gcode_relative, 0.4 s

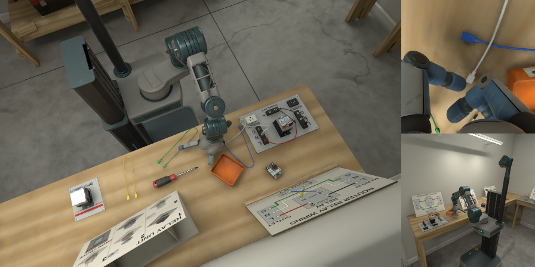R 178 -367 867, -12 5 -99, -37 -93 0, 16, tips 0 -17 128, -24 0 104, 0 18 128, -126 0 136. Base. Camera 77 -739 1996, 8 38 -92, 93 -37 -7

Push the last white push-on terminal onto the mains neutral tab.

G91 G1 X2.5 Y0.1 Z-15.3 A-0.1 B0.0 C-0.4 S15.2
M100 (index) 0.1 0.0 -2.0
